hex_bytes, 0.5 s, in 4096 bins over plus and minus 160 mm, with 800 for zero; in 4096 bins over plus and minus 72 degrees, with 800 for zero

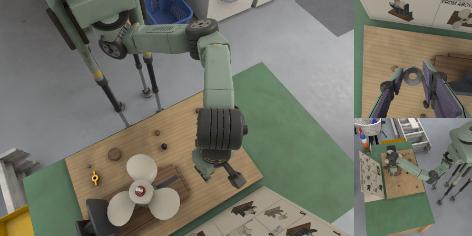R 80 560 104, 7 99 -8, -81 1 -59, 34. Base. Camera 736, -2 91 42, 100 2 0

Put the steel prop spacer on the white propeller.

744C463BD7FE7FA891FFF800800800
